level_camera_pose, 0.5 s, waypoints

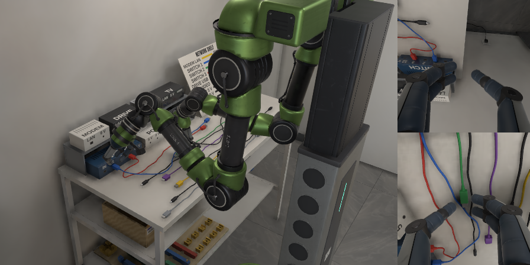R -52 932 1453, -4 100 -6, 81 0 -59, 24, tips 0 -21 146, 12 20 147, -12 20 146. L -252 792 1141, -34 90 26, -60 0 -80, 24, tips 0 21 145, 12 -20 147, -12 -20 147. Base. Camera 1764, 2 51 86, 100 -3 0
R487733613496600494581500441024t500500500i500500500m500500500 L437698535466590526440500420024t500500500i500500500m500500500 B500500500

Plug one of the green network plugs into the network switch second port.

R488742614496600494581499441024t500499499 L437698535466590526440500420023
